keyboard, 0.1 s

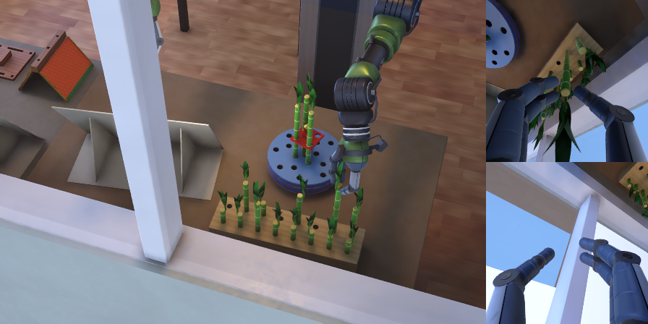R -260 1054 1205, -15 76 -63, 93 32 17, 34, tips 0 -26 146, 12 25 147, -12 25 147. L 207 1340 1070, -16 99 -5, 28 0 -96, 20, tips 0 19 146, 12 -20 146, -12 -18 147. Base. Camera 1602, -1 76 65, 100 2 0

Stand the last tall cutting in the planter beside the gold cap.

L> f1 x2
